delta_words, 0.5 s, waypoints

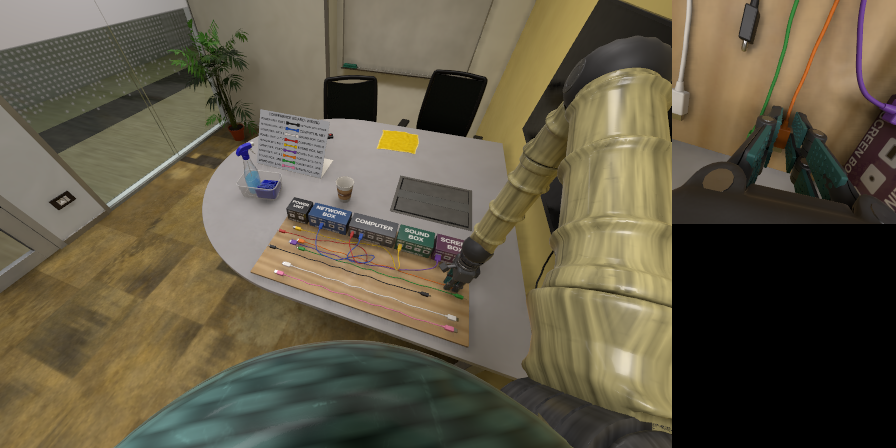R 438 857 447, 1 100 0, 27 0 96, 16. Camera 887, 0 75 66, 100 0 0

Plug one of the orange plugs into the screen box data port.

R left 11 up 56 away 13 ccw 17 close 16
